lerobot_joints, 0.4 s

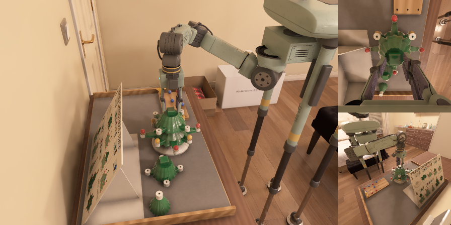R joints 42 108 -72 105 112 -101 -21, 660 110 203, 0 0 -100, -100 1 0, 42. Torso joints 605. Base. Camera 798 901 756, -13 -80 -59, -99 16 0
{"j1.pos": 42.2, "j2.pos": 107.8, "j3.pos": -72.1, "j4.pos": 105.4, "j5.pos": 112.4, "j6.pos": -101.5, "j7.pos": -21.3, "grip.pos": 35, "t1.pos": 604.5, "forward.pos": 0.0, "left.pos": 0.0, "turn_left.pos": 0.0}

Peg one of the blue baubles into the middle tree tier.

{"j1.pos": 45.2, "j2.pos": 108.1, "j3.pos": -69.0, "j4.pos": 106.3, "j5.pos": 113.8, "j6.pos": -103.8, "j7.pos": -22.8, "grip.pos": 25, "t1.pos": 605.0, "forward.pos": -0.2, "left.pos": -0.2, "turn_left.pos": 0.0}
